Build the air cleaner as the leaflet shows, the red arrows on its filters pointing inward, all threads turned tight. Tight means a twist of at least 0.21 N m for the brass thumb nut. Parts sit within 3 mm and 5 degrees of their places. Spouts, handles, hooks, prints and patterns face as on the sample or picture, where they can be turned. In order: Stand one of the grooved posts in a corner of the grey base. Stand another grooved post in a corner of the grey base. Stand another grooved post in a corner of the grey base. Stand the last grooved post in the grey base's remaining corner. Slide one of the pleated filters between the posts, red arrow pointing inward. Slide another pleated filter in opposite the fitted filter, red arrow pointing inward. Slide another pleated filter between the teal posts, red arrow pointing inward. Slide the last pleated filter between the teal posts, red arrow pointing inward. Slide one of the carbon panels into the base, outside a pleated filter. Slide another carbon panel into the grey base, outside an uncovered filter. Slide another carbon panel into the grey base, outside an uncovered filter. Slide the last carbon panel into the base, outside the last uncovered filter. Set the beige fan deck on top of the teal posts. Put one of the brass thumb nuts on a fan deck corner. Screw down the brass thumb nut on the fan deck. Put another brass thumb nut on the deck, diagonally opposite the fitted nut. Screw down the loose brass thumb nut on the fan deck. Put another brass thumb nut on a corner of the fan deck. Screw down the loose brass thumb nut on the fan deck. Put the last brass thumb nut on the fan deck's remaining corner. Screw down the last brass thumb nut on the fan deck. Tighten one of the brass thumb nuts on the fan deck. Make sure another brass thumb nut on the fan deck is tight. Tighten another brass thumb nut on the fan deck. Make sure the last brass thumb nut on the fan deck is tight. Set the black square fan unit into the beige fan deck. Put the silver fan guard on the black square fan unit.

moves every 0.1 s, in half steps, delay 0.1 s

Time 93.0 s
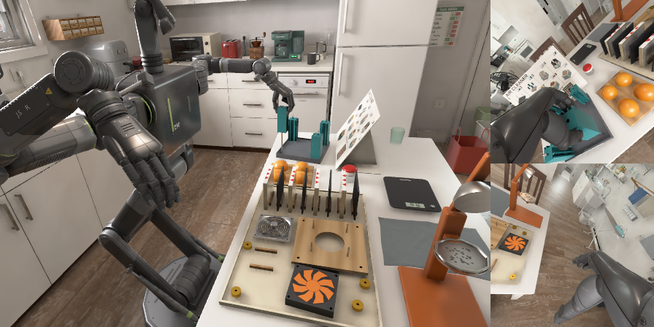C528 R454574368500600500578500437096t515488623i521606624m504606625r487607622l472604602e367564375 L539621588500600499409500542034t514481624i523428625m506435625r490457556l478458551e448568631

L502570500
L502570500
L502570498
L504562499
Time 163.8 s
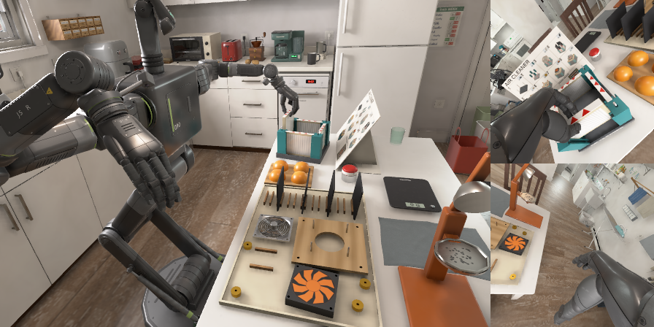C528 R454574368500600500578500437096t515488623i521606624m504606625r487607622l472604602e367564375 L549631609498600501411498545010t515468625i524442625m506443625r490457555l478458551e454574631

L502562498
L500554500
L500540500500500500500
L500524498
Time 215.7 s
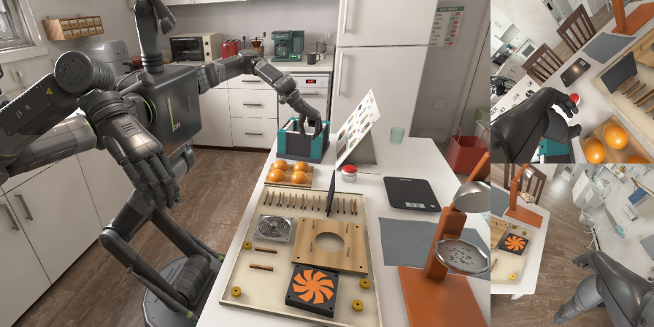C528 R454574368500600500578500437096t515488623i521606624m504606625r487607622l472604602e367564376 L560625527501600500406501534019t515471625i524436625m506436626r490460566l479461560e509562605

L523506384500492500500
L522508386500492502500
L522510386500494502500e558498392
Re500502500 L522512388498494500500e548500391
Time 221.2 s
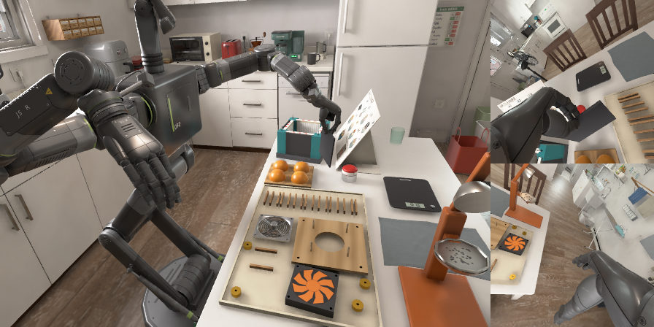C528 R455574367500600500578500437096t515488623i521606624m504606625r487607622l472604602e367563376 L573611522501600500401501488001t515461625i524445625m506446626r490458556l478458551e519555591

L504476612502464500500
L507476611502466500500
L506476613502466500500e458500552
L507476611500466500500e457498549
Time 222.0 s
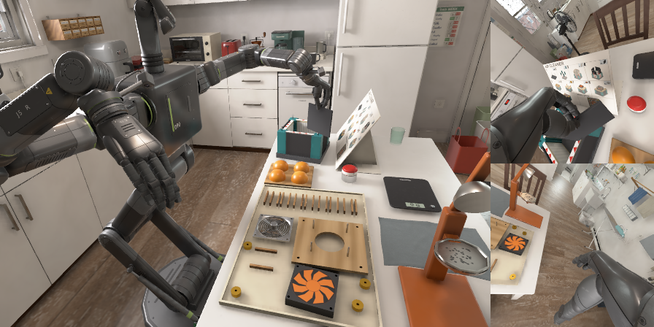C528 R455574368500600500578500437096t515488623i521606624m504606625r487607622l472604602e367563376 L575602568501600502418502442001t515461625i524445625m506446626r490458556l478458551e502558611

L507484611500464500500
L506486613502464500500
L506488613502466498500
L506492613500466498500e473502517
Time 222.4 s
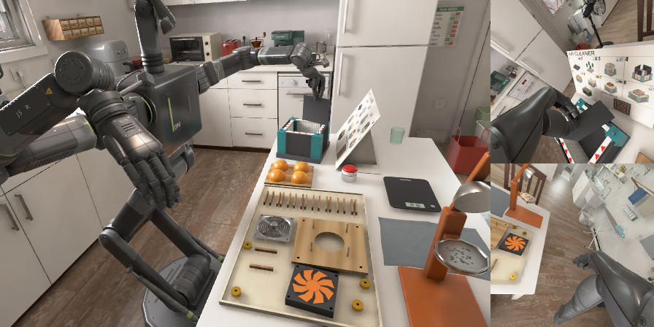C528 R455574368500600500578500437096t515488623i521606624m504606625r487607622l472604602e367563376 L576600588501600502433502426001t515461625i524445625m506446626r490458556l478458551e496560616

L506494613500466498500
L506496613502466498500
L505502609502470500500
L505512598500478500500
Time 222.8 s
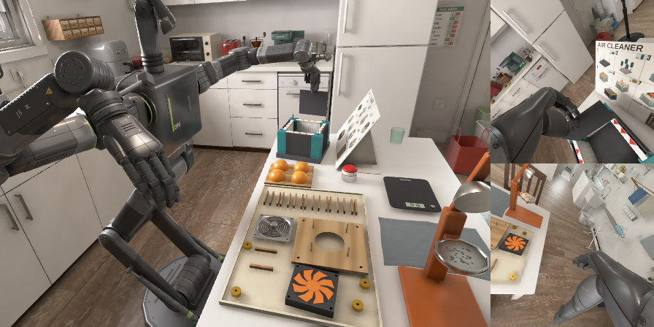C528 R454574368500600500578500437096t515488623i521606624m504606625r487607622l472604602e367563376 L577599613501600502454502411001t515461625i524445625m506446626r490458556l478458551e492561619

L505520584500488500500t500486495m500507497r500499500
L505530552502494498500
L502534521
L502522502
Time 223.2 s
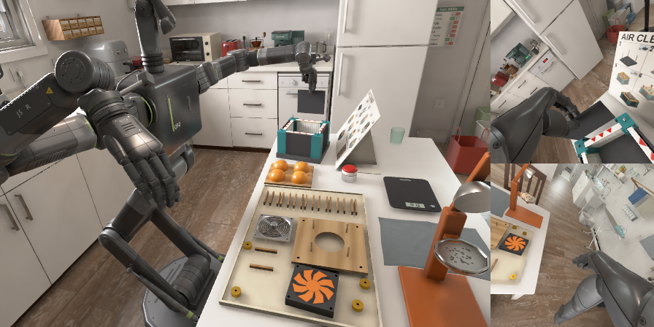C528 R454574368500600500578500437096t515488623i521606624m504606625r487607622l472604602e367563376 L578605623502600503457503410001t515461625i524445625m507445626r490457556l478458551e490563620

L500508498
hold
hold
L502498498
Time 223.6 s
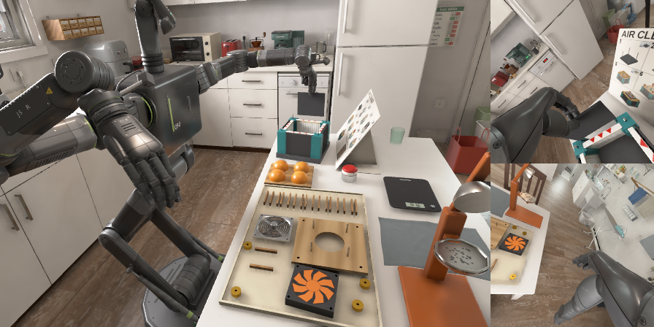C528 R455574368500600500578500437096t515488623i521606624m504606625r487607622l472604602e367563376 L578606623502600503457503410001t515461625i524445625m507445626r490457556l478458551e490563620

hold
hold
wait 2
L503498494
hold
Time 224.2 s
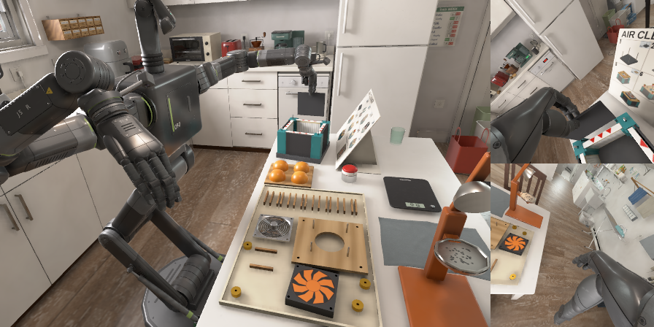C528 R455574368500600500578500437096t515488623i521606624m504606625r487607622l472604602e367563376 L578606623502600503457503410001t515461625i524445625m507445626r490457556l478458551e490563620

hold
L500500498
hold
hold
L496506499
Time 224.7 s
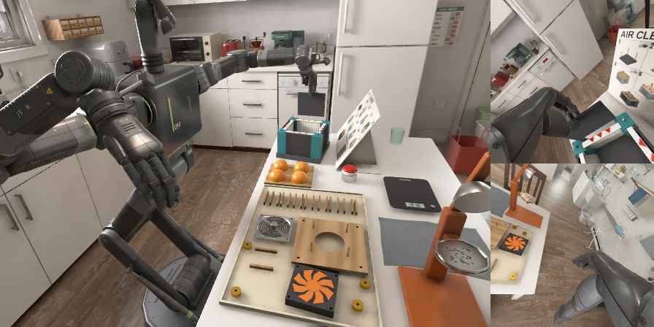C528 R455574368500600500578500437096t515488623i521606624m504606625r487607622l472604602e367563376 L578606622502600503457503410001t515461625i524445625m507445626r490457556l478458551e490563620

L492512501500502498500
L494516501501502496500
L498514500
L500508498
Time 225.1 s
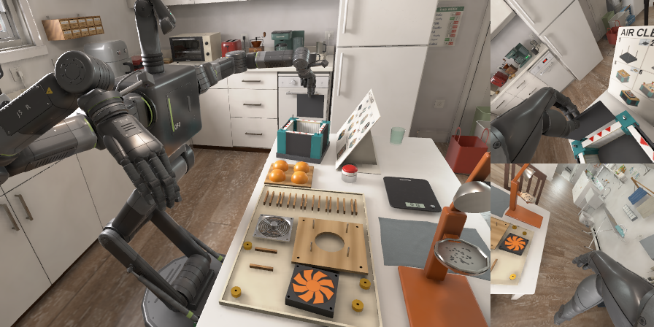C528 R454574368500600500578500437096t515488623i521606624m504606625r487607622l472604602e367563376 L577609623504600503456505410001t515461625i524445625m507445626r490457556l478458551e488564621

hold
hold
Lt501486495
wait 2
L502500498498500498500
hold
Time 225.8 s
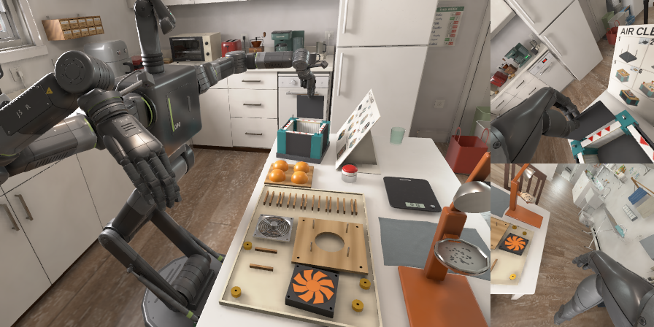C528 R454574368500600500578500437096t515488623i521606624m504606625r487607622l472604602e367563376 L577609623504600503457504410001t515461625i524445625m507445626r490457556l478458551e488565621

L502504498
L502506498
L502510498
L500510498
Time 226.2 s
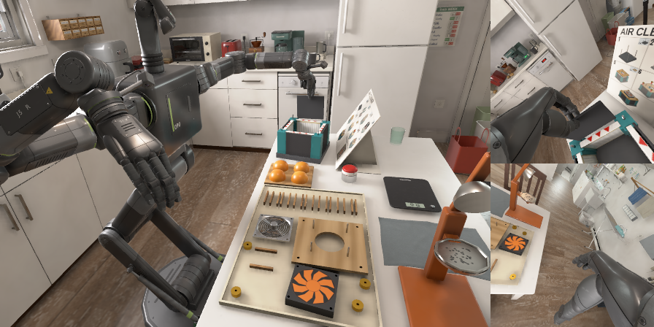C528 R454574368500600500578500437096t515488623i521606624m504606625r487607622l472604602e367563376 L577611623505600502457504410001t515461625i524445625m507445626r490457556l478458551e487565622

L496508499
L494504501
L498504502
L502506498
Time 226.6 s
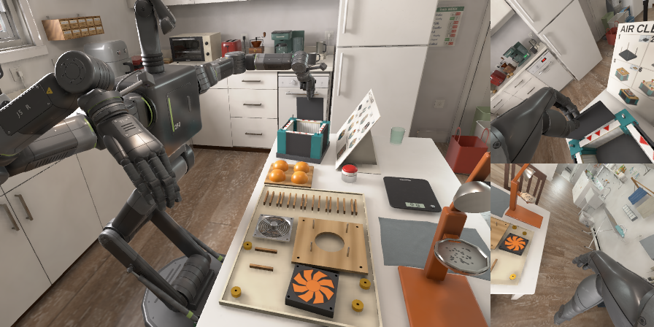C528 R454574368500600500578500437096t515488623i521606624m504606625r487607622l472604602e367563376 L576612623505600502457504410001t515461625i524445625m507445626r490457556l478458551e486565622

L505508497502500502500
L507508495
L507508495502500502500
hold
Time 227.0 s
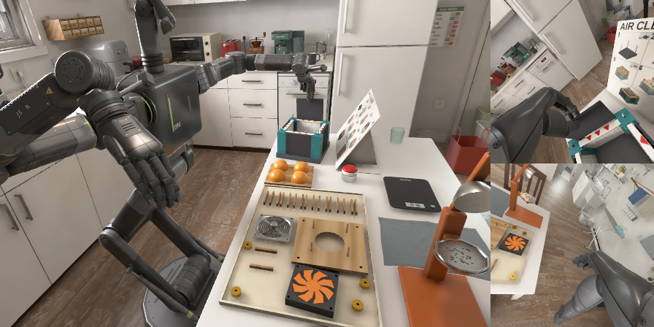C528 R455574368500600500578500437096t515488623i521606624m504606625r487607622l472604602e367563376 L577614622504600503456504410001t515461625i524445625m507445626r490457556l478458551e488565621

hold
hold
hold
L504510499501500504500
L506524499503500507500
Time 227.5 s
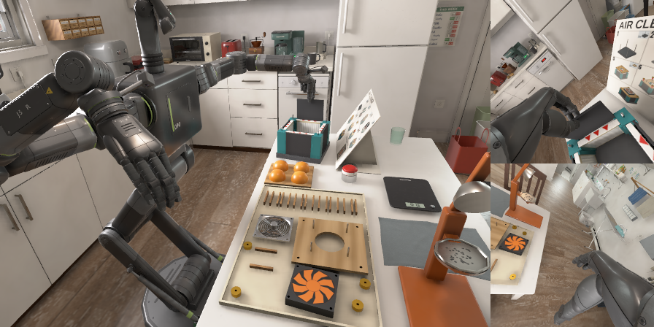C528 R454574368500600500578500437096t515488623i521606624m504606625r487607622l472604602e367563376 L577615623503600503456504410001t515461625i524445625m507445626r490457556l478458551e489565621

L506544499
L504560499
L502572500
L500576498e515504495
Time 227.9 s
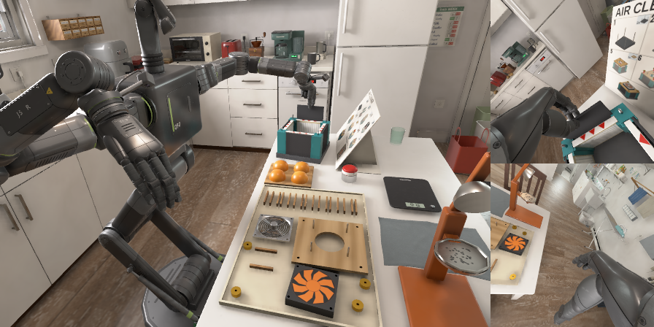C528 R455574368500600500578500437096t515488623i521606624m504606625r487607622l472604602e367563376 L577629623501600505456504410001t515461625i524445625m507445626r490457556l478458551e491566620

L500566498
L502550498
L502532500
L502516500
